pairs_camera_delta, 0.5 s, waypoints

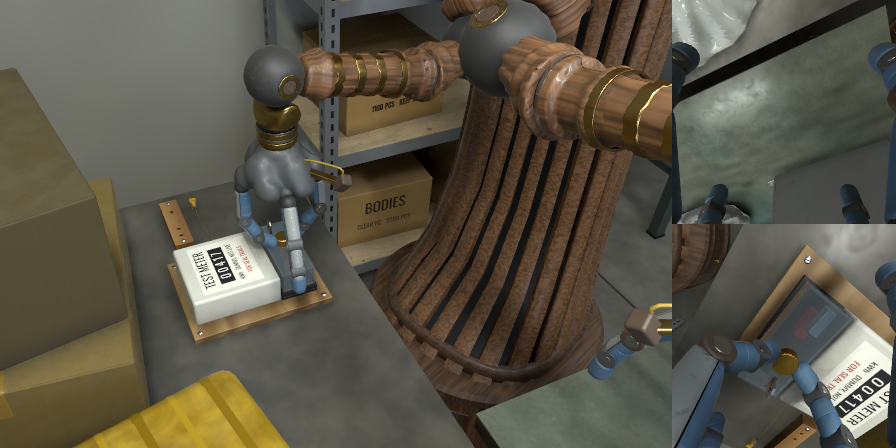R -87 17 1094, -1 77 64, -96 17 -22, 18, tips 0 -18 178, 115 0 177, 5 19 178, -116 0 177. L 339 189 605, -1 77 64, -71 -46 54, 195, tips 0 110 179, 110 0 179, 0 -110 179, -110 0 179. Camera 793, 1 -77 -64

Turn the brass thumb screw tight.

R: position x=+0 y=+1 z=-2 rotation rx=-0.3 ry=+5.2 rz=+4.4 grip=-15 thumb thumb_x=+3 thumb_y=+33 thumb_z=-24 index index_x=+1 index_y=+0 index_z=+0 middle middle_x=-13 middle_y=-46 middle_z=-40 ring ring_x=+0 ring_y=+0 ring_z=+0 | L: position x=+0 y=+0 z=+0
